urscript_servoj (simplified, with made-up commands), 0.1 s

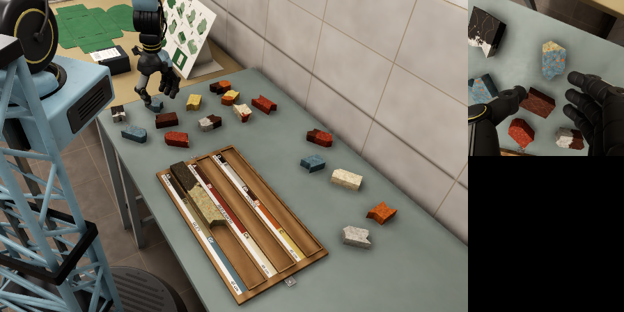R joints -1 56 2 117 -13 8 38, 598 28 86, 0 0 -100, 92 -39 0, 62, tips 0 -44 176, 30 42 178, 0 42 178, -30 42 178. Torso joints 779. Base. Camera -418 -575 889, 70 21 -69, 33 -94 4
servoj([-0.0218, 0.9736, 0.0353, 2.0389, -0.2264, 0.1360, 0.6704])
rq_move(151)
set_thumb([0.000, -0.044, 0.176])
set_index([0.030, 0.042, 0.178])
set_middle([0.000, 0.042, 0.178])
set_ring([-0.030, 0.042, 0.178])
set_torso([0.779])
set_base([0.000, 0.000, 0.0000])

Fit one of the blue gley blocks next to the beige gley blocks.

servoj([-0.0455, 0.9928, 0.0470, 1.9781, -0.2155, 0.1765, 0.6760])
rq_move(150)
set_base([0.000, 0.000, -0.0003])
